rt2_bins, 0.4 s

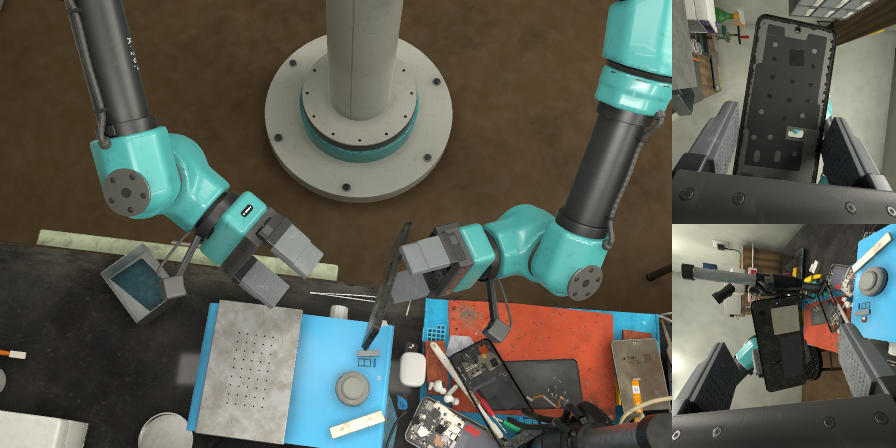R 758 -113 1038, 59 76 -28, 15 -45 -88, 90. L 741 28 989, 30 -93 23, -18 18 97, 74. Camera 969 -53 1838, -33 -1 -94, 0 100 0

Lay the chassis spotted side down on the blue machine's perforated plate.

0 136 158 123 159 130 106 11 127 111 135 110 148 139 81
